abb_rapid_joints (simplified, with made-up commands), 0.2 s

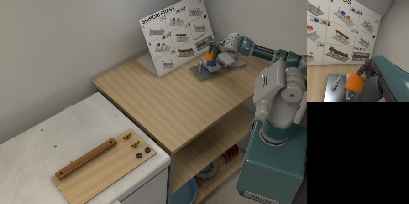R joints 103 111 -101 107 47 -62 72, 389 -631 120, 25 -7 -97, 44 -88 17, 24, tips 15 20 124, 15 73 125, 6 45 62, -10 42 56, -22 42 51. Torso joints 652. Base. Camera 116 753 1179, 27 -66 -70, -92 -38 0
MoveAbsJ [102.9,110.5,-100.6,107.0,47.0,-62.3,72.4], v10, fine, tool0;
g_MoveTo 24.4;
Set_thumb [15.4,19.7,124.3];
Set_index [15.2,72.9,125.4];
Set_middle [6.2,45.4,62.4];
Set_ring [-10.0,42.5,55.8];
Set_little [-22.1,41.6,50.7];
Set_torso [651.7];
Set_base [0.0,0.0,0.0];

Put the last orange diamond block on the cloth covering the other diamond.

MoveAbsJ [102.2,109.7,-99.2,95.9,52.6,-63.7,69.8], v400, fine, tool0;
g_MoveTo 9.3;
Set_thumb [16.3,37.0,121.3];
Set_index [17.2,54.9,121.4];
Set_middle [6.3,45.4,62.3];
Set_ring [-10.5,42.0,56.5];
Set_little [-21.4,41.6,51.4];
